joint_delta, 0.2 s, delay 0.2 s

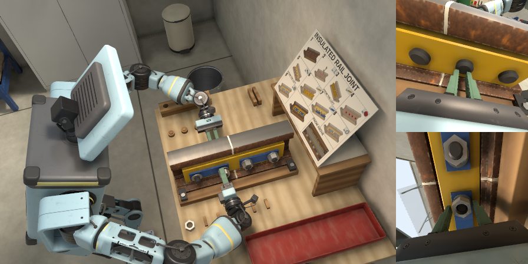R joints 103 34 -113 69 21 60 -45, 565 -73 102, -2 100 0, 14 0 -99, 48. L joints 94 40 -82 82 -42 47 -78, 568 78 97, 3 -91 -42, -100 -4 1, 16. Torso joints 408. Base. Camera 458 -764 1316, 4 61 -79, 97 -21 -12

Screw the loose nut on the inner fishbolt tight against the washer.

R437515616497393486070500 L501496499503499494504500 B500500500
